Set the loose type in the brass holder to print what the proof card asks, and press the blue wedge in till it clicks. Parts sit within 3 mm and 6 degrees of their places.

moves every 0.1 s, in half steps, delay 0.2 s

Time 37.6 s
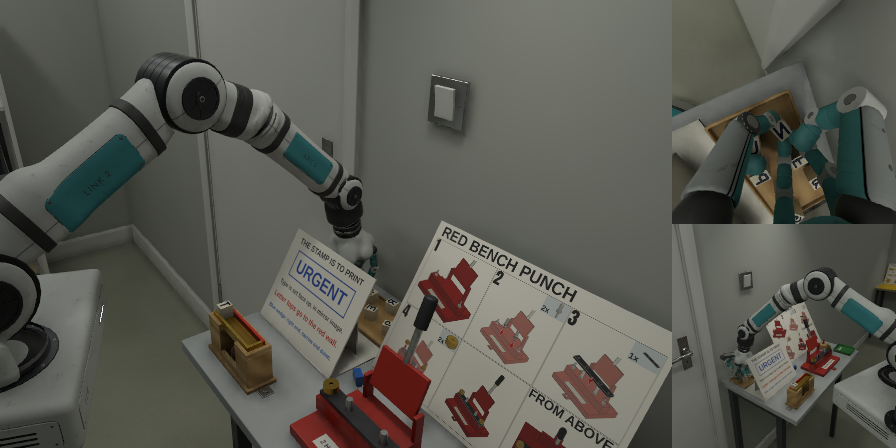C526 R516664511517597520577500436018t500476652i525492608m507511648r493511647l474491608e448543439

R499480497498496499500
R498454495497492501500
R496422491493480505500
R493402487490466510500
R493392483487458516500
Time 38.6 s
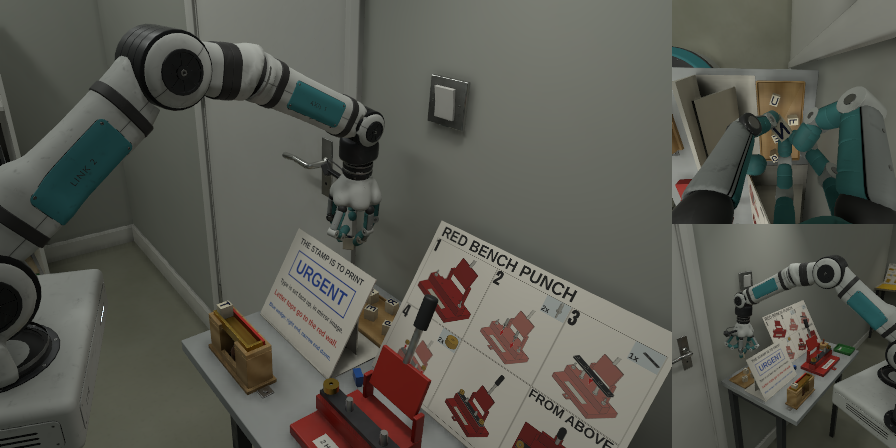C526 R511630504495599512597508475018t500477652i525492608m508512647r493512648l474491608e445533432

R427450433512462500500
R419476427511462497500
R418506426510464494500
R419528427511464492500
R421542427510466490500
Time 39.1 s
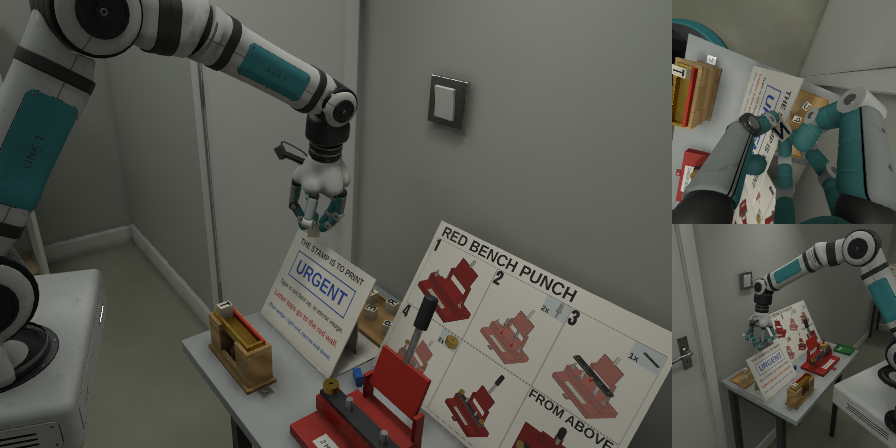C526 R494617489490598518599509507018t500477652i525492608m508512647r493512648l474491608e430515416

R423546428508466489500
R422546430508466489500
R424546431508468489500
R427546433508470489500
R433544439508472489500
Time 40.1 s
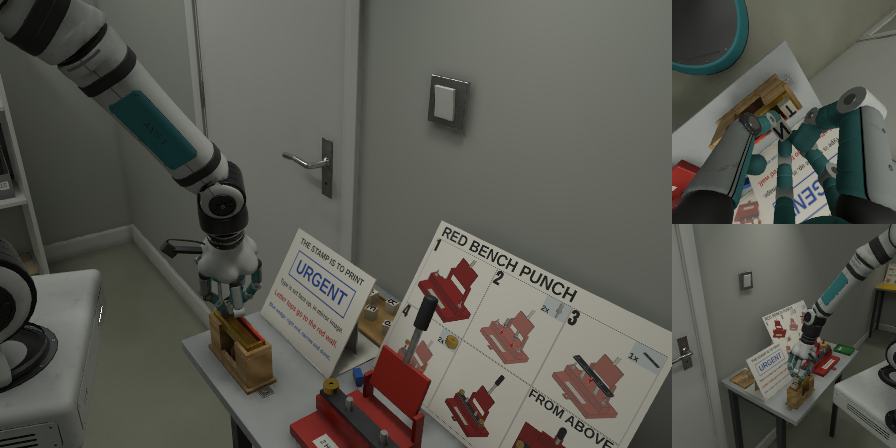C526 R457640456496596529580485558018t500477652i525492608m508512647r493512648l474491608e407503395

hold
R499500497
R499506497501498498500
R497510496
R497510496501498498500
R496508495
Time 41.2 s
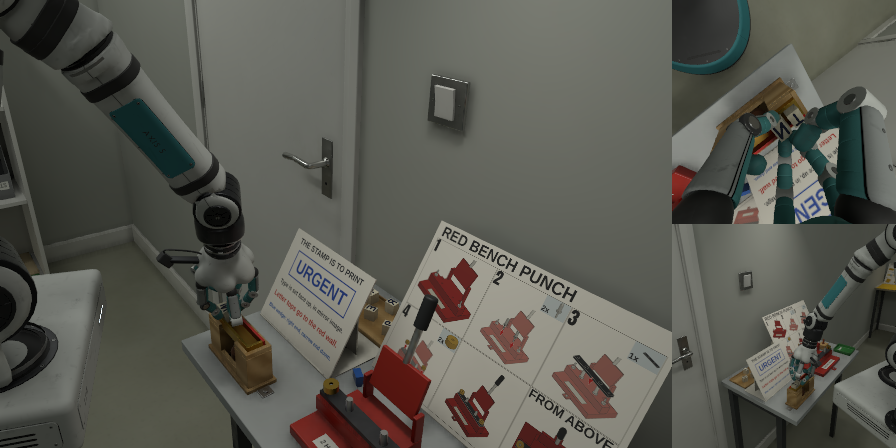C526 R456643455495596529579486560018t500477652i525492608m508512647r493512648l474491608e409503397

R508508507484500521500
R503506506491500513500
R498502504
R496498503
hold
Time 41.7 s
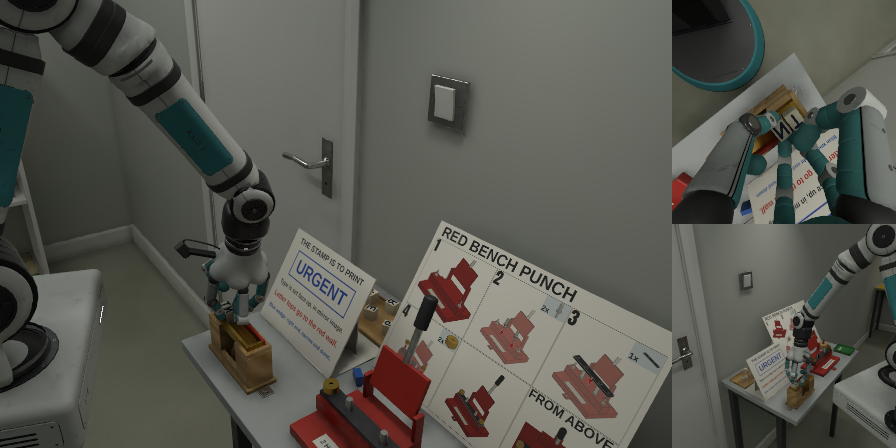C526 R457645457480596518580505560018t500477652i525492608m508512647r493512647l474491608e418507404

R497500501
hold
hold
R499498497
Rt500497499m503504500r497504500
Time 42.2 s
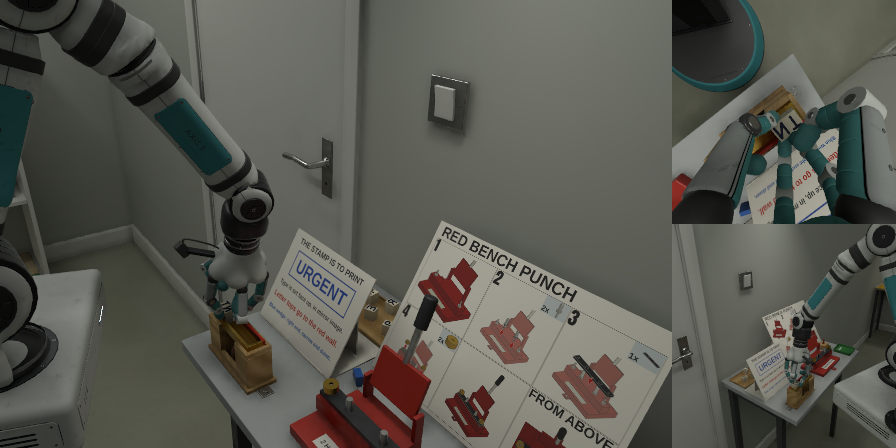C526 R456645458481596518580505560018t500477652i525492608m507512647r493512647l474491608e418507405

Rt500494499
Rt500494499m503504500r497504500
Rt500494499m503504500r497504500
Rt500494498r499501500
Rt500493499m501501500
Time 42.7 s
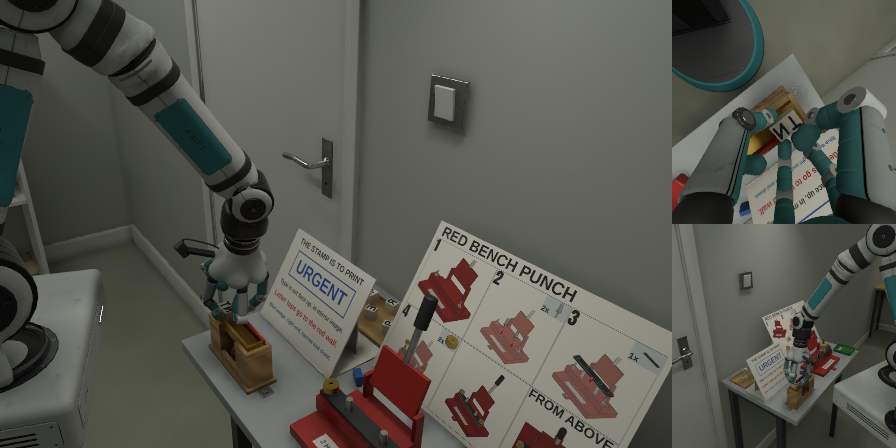C526 R456645458481596518580505560027t500471651i525492608m510515647r490515647l474491608e418507404

Rt500492499
Rt500496498r499500500
Rt500500498m501499500
hold
hold
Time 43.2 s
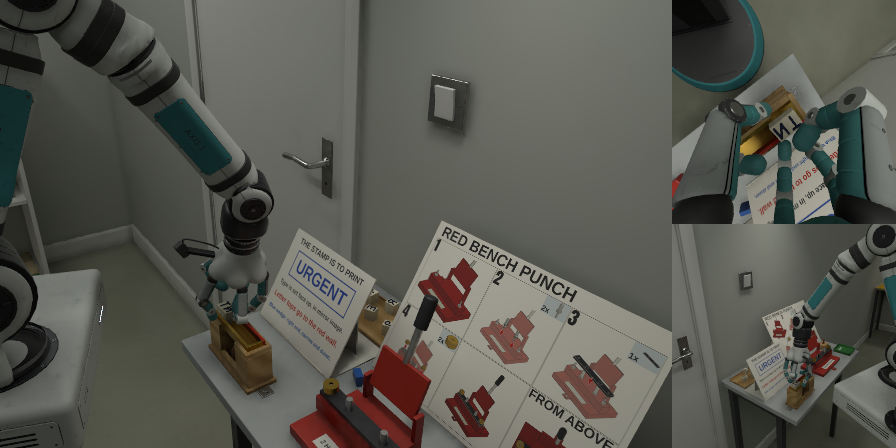C526 R456645458481596518580505560036t500462648i525492608m511517647r489516647l474491608e418507404

R508482502501492498500
R520464509500482496500t500501499
R541454520500464491500
R561452531502448488500t500501499
R575452538503438486500
R580452541501434485500
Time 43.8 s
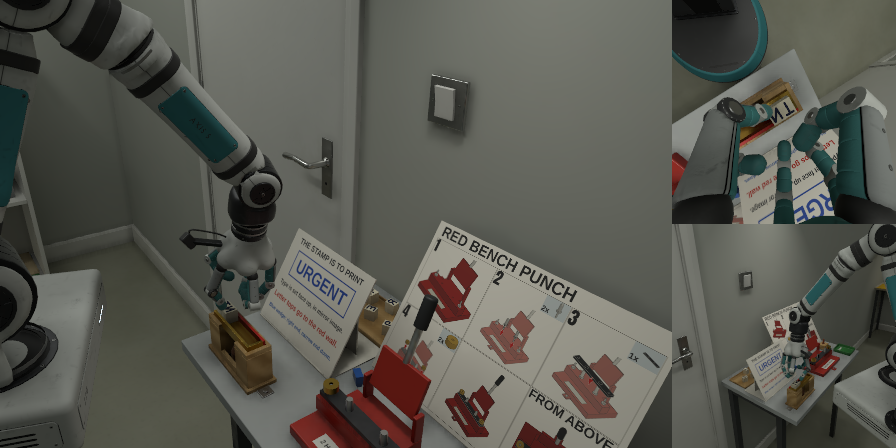C526 R460641459481597516573503568035t500464647i525492608m512516647r489516647l474491608e417507404

R580452541501432485500
R580452541500432487500
R582454542500432488500
R582460542497430489500
R585472544496430491500
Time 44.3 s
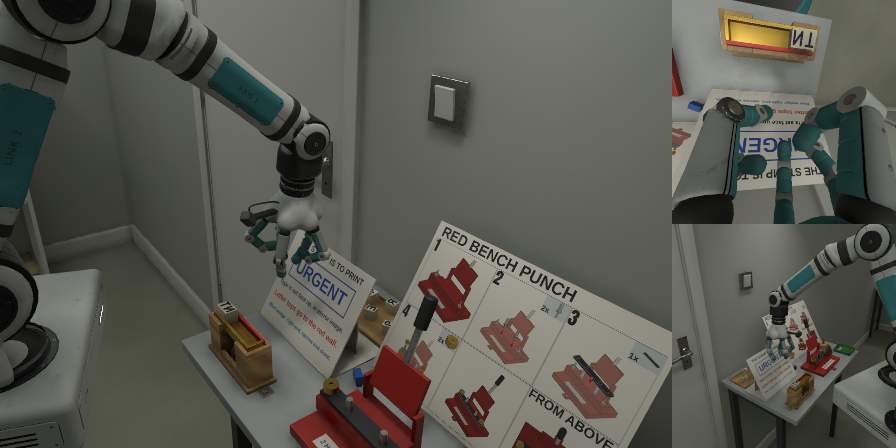C526 R483626471487599507514495599034t500465646i525492608m512516647r489516647l474491608e425511411

R587488545497430494500
R583516540497428496500
R576542537497428496500
R566566529497428496500
R555578521499434497500
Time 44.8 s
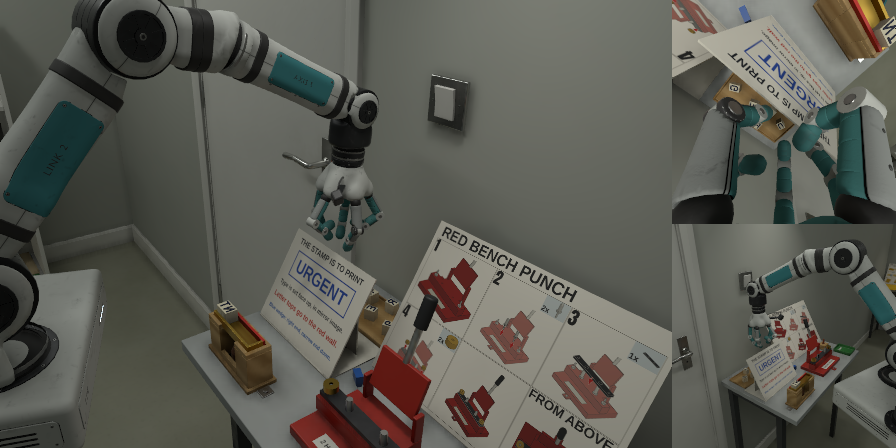C526 R507622483492600497449499586034t500465646i525492608m512516647r489516647l474491608e440523423

R538584509504454497500
R523580499509474496500
R507564490513496493500
R500546487513510493500
R497522489
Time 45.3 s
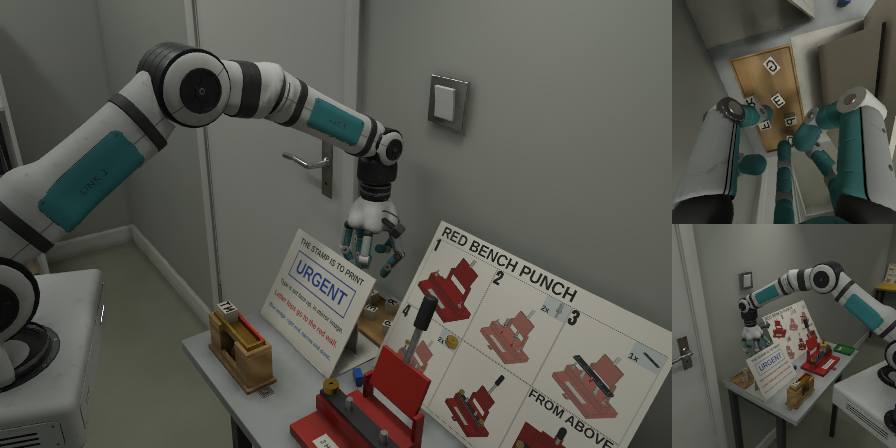C526 R521643489496600495414499550034t500465646i525492608m512516647r489516647l474491608e451540432

hold
R498498499501502498500
hold
hold
R499512497
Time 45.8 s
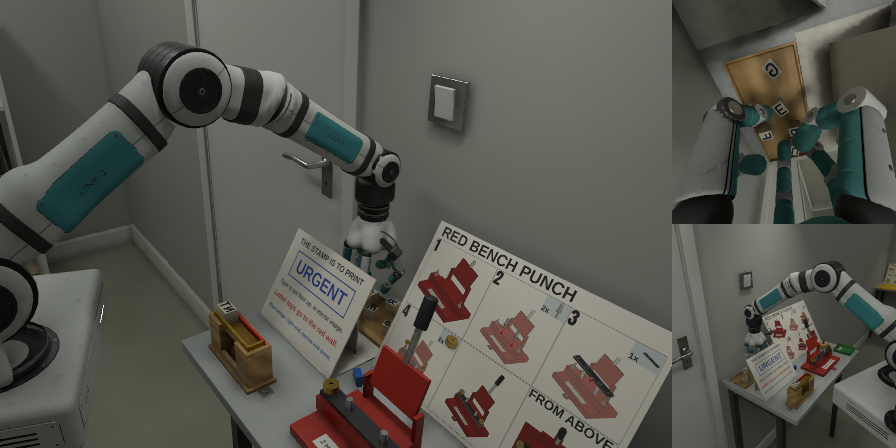C526 R521649487499600500416499554034t500465646i525492608m512516647r489516647l474491608e451539430

R498528499
R498534499
R496532498
R497534496
R499534497
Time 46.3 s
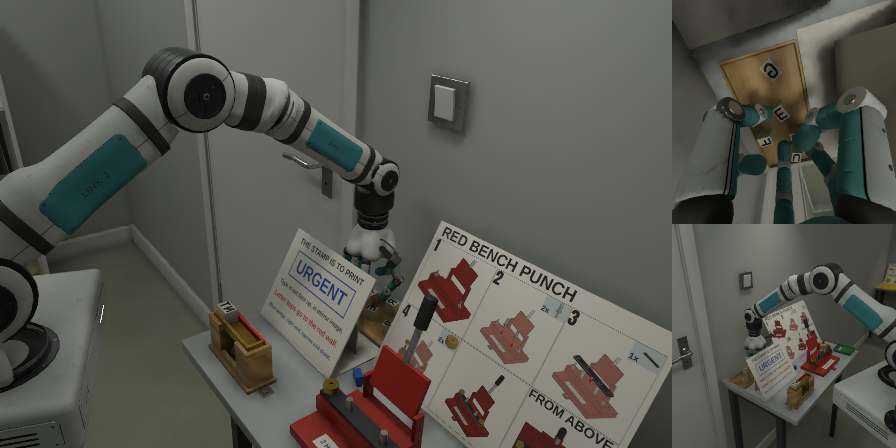C526 R521654487499600500416499554034t500465646i525492608m512516647r489516647l474491608e453541431

R499530497
R498526499
R498514499
hold
hold
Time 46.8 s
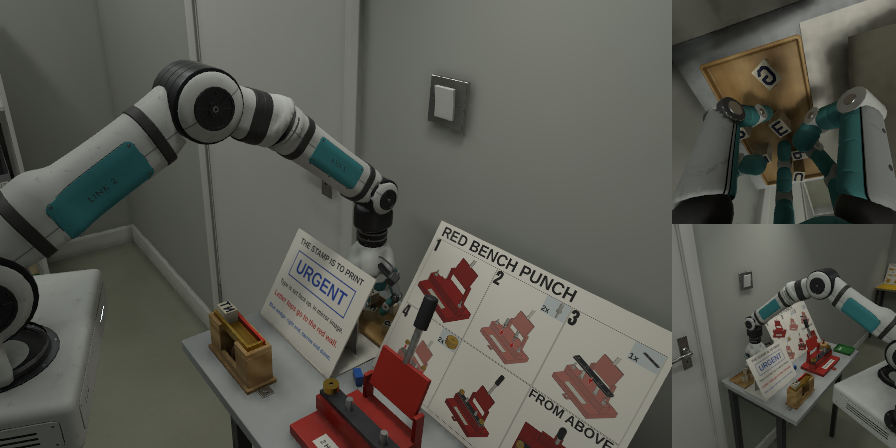C526 R521663487499600500416499554034t500465646i525492608m512516647r489516647l474491608e455545433

hold
Rt500508501m497496500r503496500
hold
Rt500509500m497496500r503495499
Rt500509500m496495499r504494498
Rt500509500m496494498r504493497
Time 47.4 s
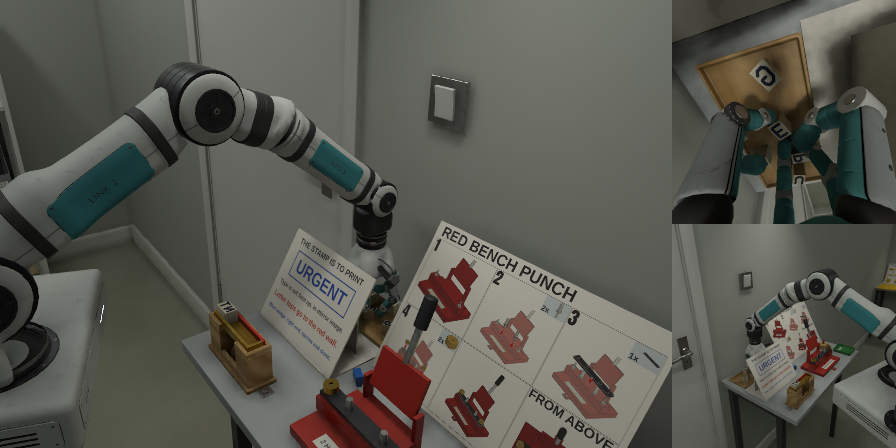C526 R521665487499600500416499554025t500472647i525492608m510513647r491513647l474491608e455546433

Rt500509500m495494497r504493497
Rt500509499m495493496
R497500496500498500500t500509499
Rt500509499
Rt500511498m497493497
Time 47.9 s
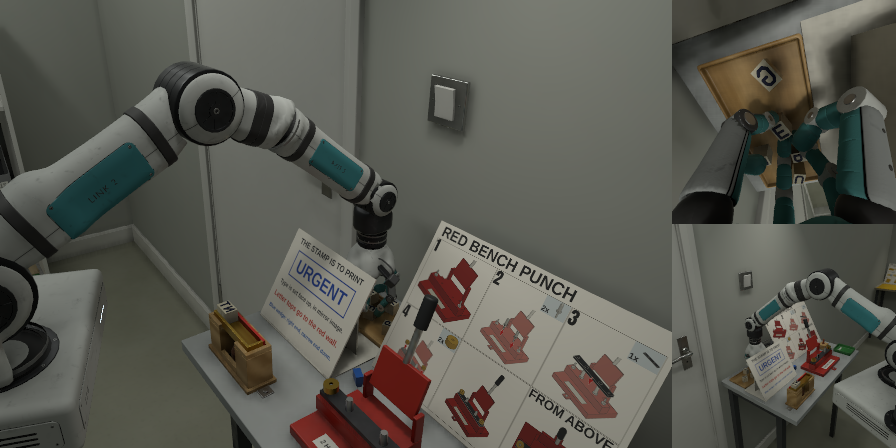C526 R521664487499600500416499554019t500476650i525492608m508511647r492511647l474491608e455546433

Rt500512497
hold
R496498498
R497480501499498502500
R497456501497496501500
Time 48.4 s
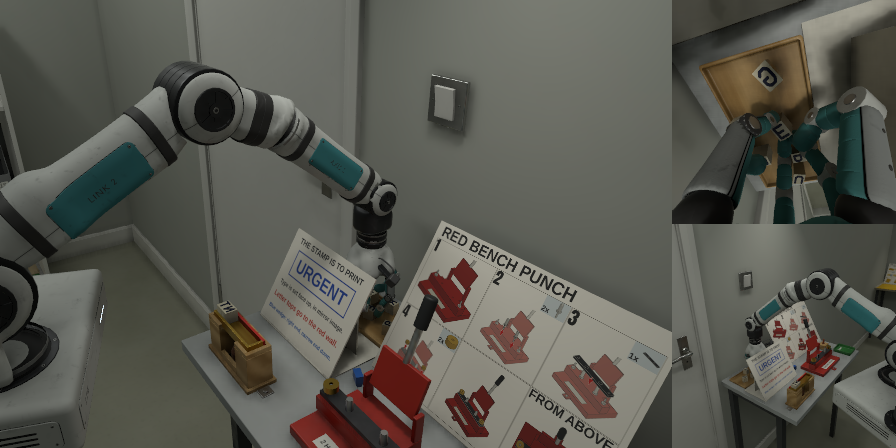C526 R521664487500600500416500554019t500477652i525492608m508512648r492512648l474491608e455545433

R498426504490492501500
R499406506481490501500
R494398506480500498500
R486394501483514493500
R470396488491536488500
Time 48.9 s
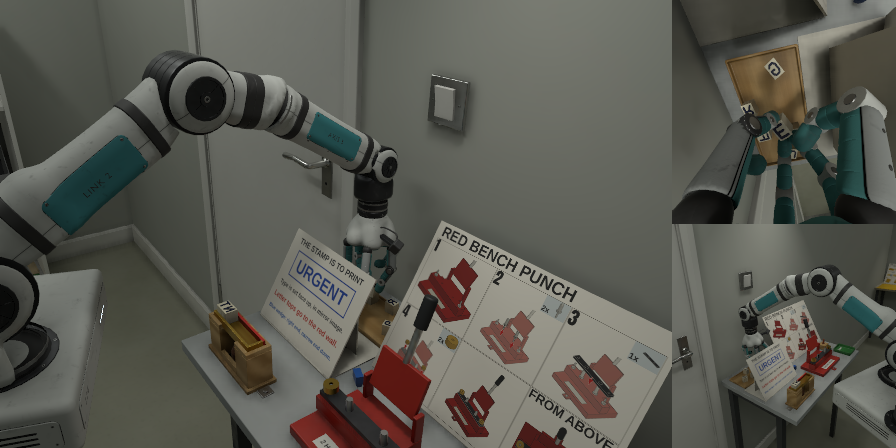C526 R521647489499600491413504549019t500477652i525492608m508512648r492512648l474491608e452542434

R456402476500554484500
R445410468507564483500
R436420463510568485500
R425450454514572487500
R415482447515574490500
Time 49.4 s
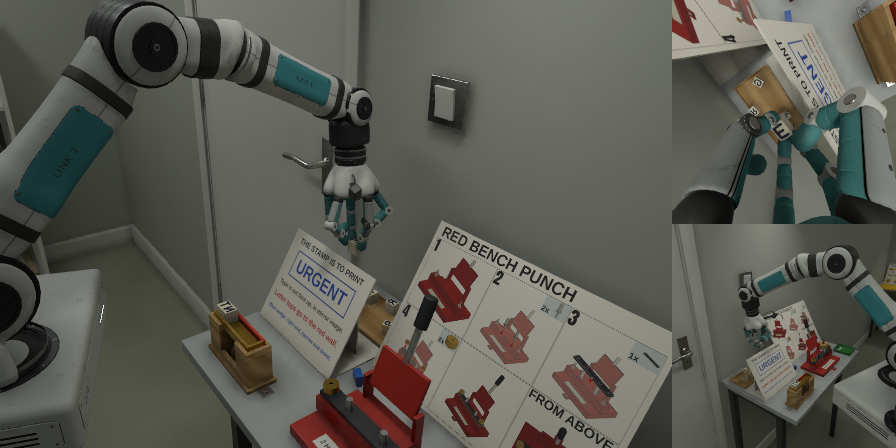C526 R510621484507599487444514581019t500477652i525492608m508512648r492512648l474491608e439525427

R412512443515574492500
R414532444516572495500
R416542445518570496500
R415544447517570498500
R415544447516568500500
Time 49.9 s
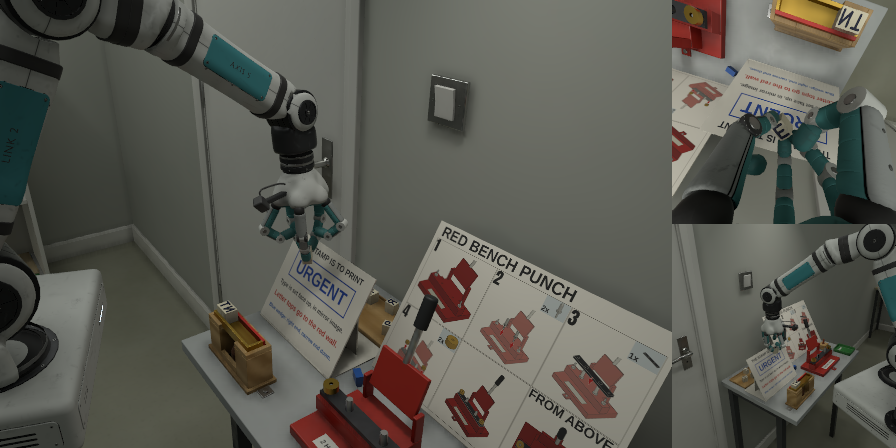C526 R488622470510599497510502599019t500477652i525492608m508512648r492512648l474491608e421509411

R418546446516566500500
R421544448515564501500
R427540454515560501500
R445534463512546502500
R463528475508530502500
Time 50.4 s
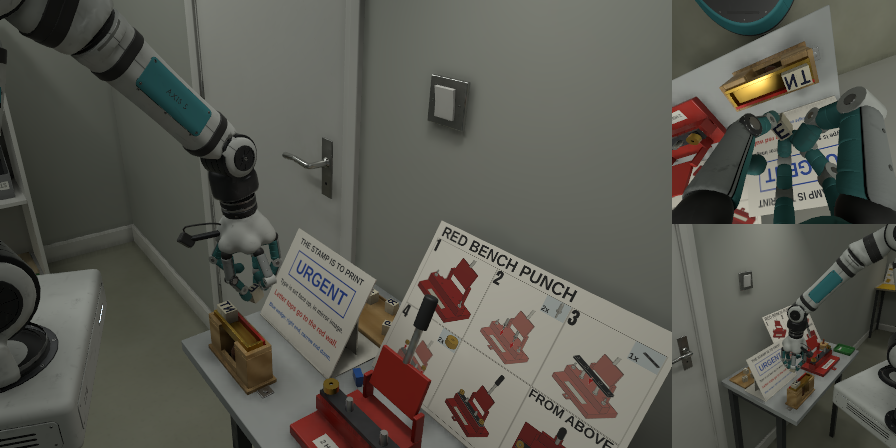C526 R465635457512599505567488574019t500477652i525492608m508512648r492512648l474491608e408504399

R483514489504514502500
R496504495
hold
hold
hold
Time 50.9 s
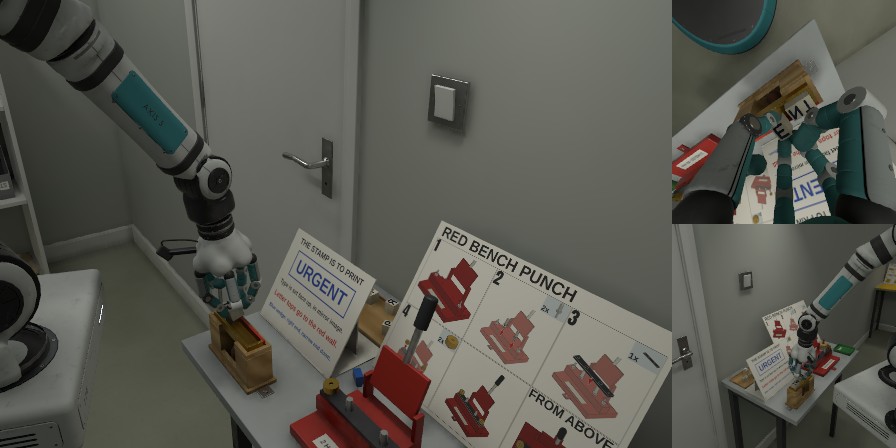C526 R459640453512599508580485559019t500477652i525492608m508512648r492512648l474491608e405503396

hold
hold
hold
R500500500
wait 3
R501504498500502500500
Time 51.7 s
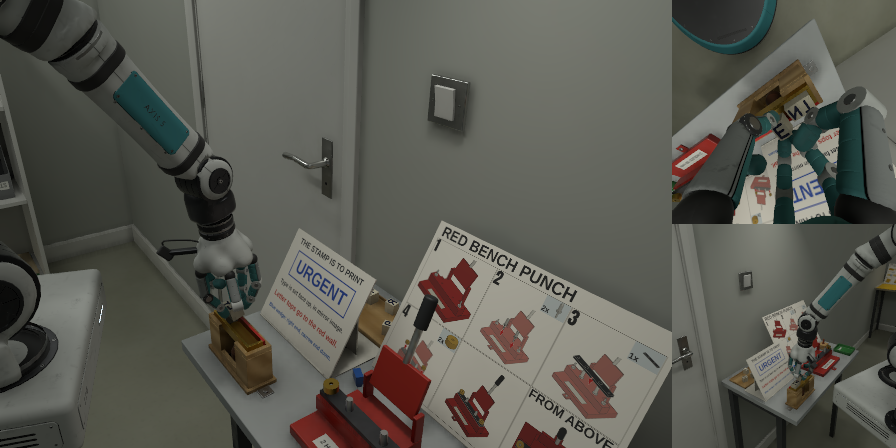C526 R459640453512599508579486559019t500477652i525492608m508512648r492512648l474491608e405503396

R501512498497504501500
R499512497
R496508495
R495506493
R496506495499500502500
R502506501493500510500
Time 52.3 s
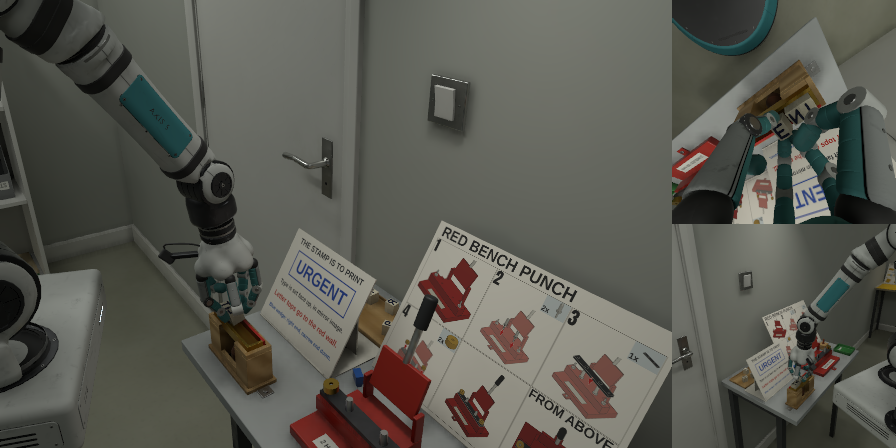C526 R459642453512599507580487558019t500477652i525492608m508512648r492512648l474491608e407503398

R507508504488500518500
R508510507484500521500
R507508508485500519500
R503504506491500513500
R499500502
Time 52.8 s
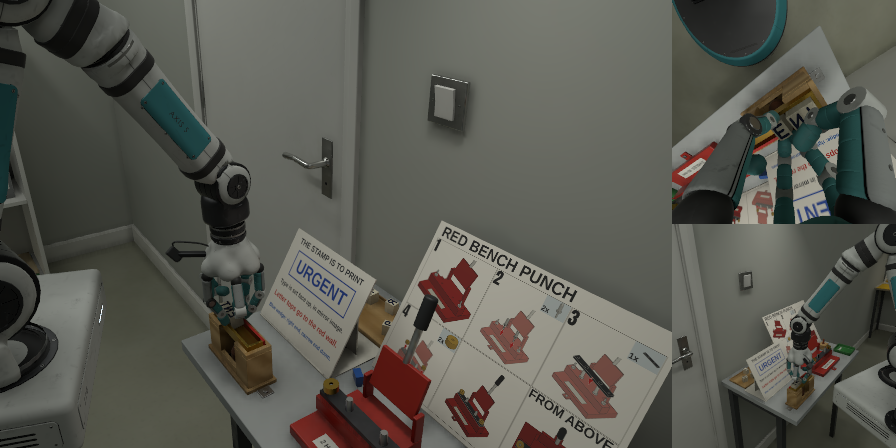C526 R459645453501600498581501558018t500477652i525492608m508512648r492512648l474491608e413506405

R497498501
R496498503
hold
hold
hold
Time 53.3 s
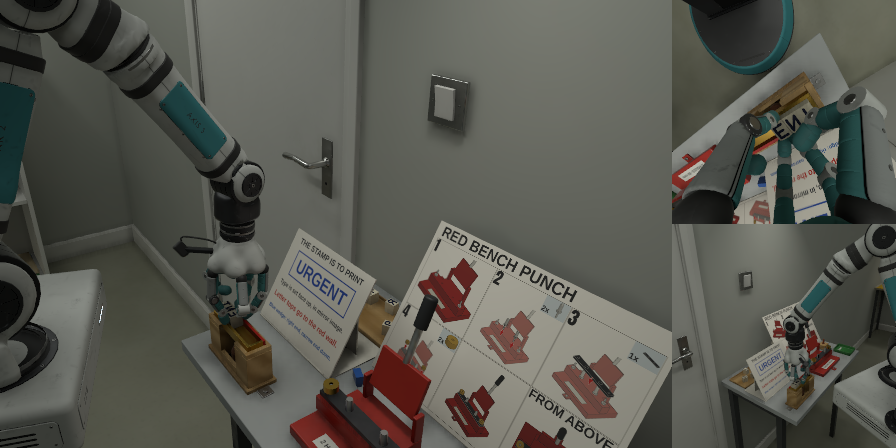C526 R459645454495600494581508558018t500477652i525492608m508512648r492512648l474491608e416507408

Rt500494499m503504500r497504500
hold
Rt500494499
Rt500494499m503504500r497503500
Rt500494498m502502500
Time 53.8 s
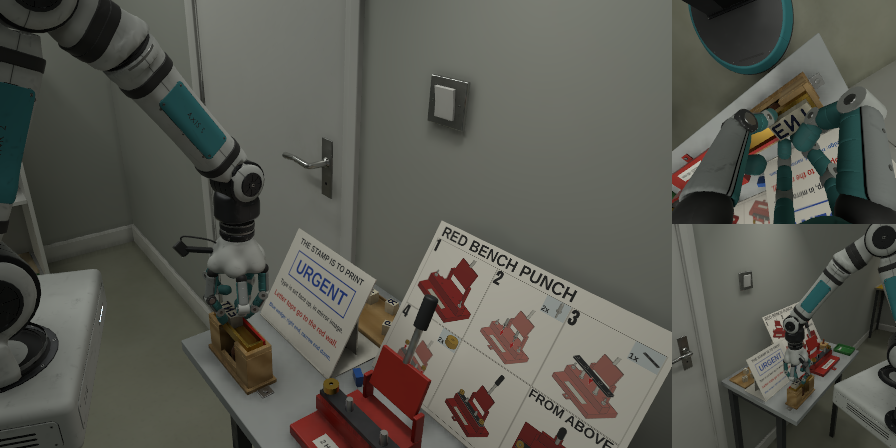C526 R459645455495600494581508558024t500473651i525492608m509514647r491514647l474491608e416507408

Rt500494498
Rt500494498m501500499
Rt500494497
Rt500493498
Rt500491499
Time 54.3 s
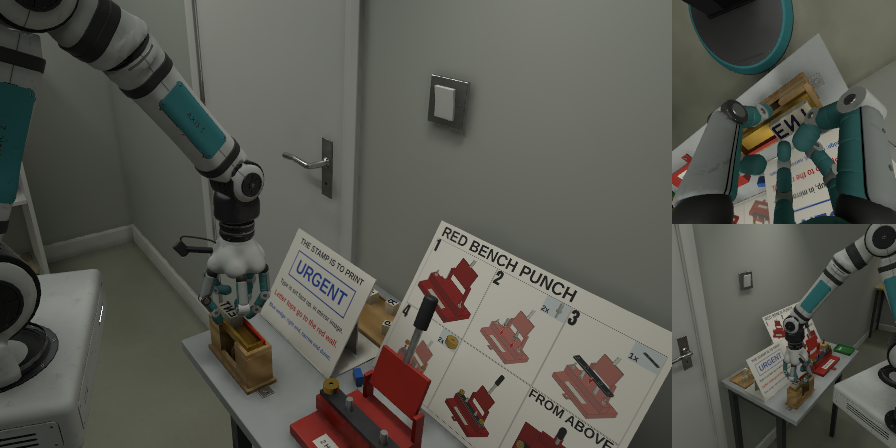C526 R459645455495600494581508558036t500463649i525492608m512516647r488517647l474491608e416507408

Rt500490500
Rr500500499
R501496498
R511482501500502500500
R521464507501508498500
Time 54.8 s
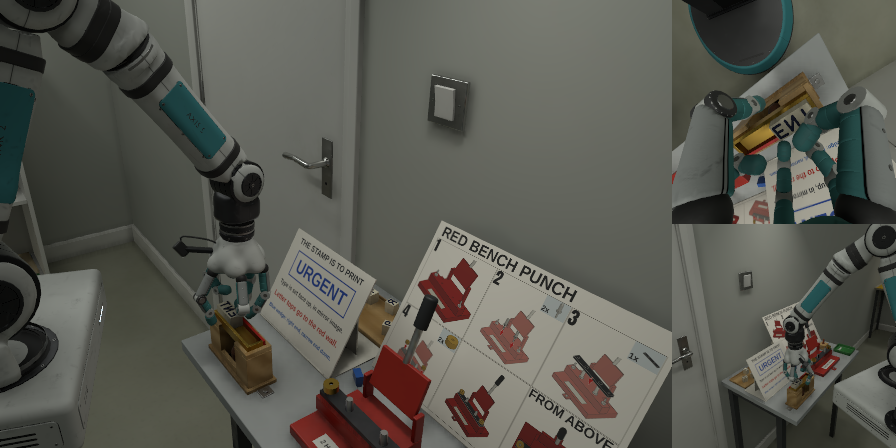C526 R459645455495600494581508558044t500451647i525492608m512516646r488516647l474491608e416507408

R546454516503514499500
R567452523503520499500
R581452531502526501500
R585450532502530501500
R588450532503530499500
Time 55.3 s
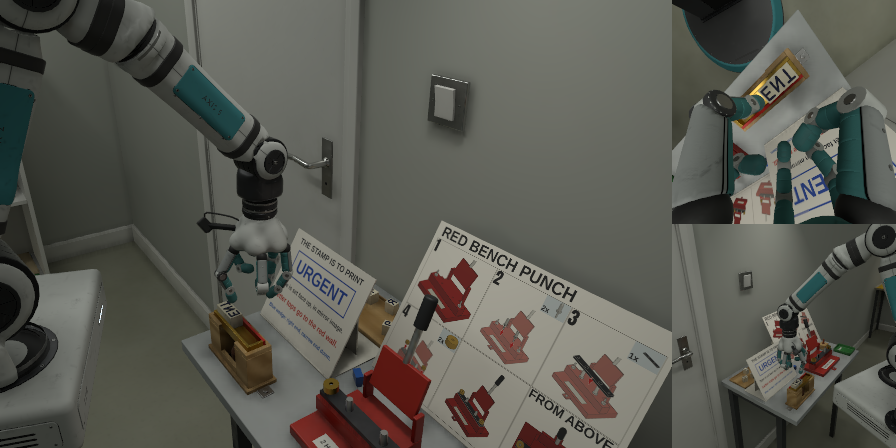C526 R471635459495600496588507548044t500451647i525492608m512516646r488517646l474491608e417507407

R588450532503528499500
R589452533501530498500
R590458535500530500500
R592474536499530502500
R594490537497530501500
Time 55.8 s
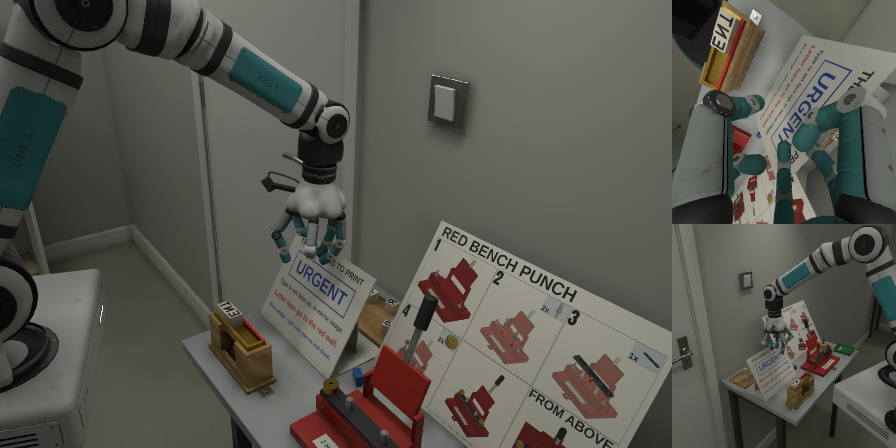C526 R496622469494600499598507521044t500451647i525492608m512516646r488517646l474491608e428512412

R595508535492530498500
R591524534490528493500
R579550527491524484500
R564572517488522475500
R549586506484522475500
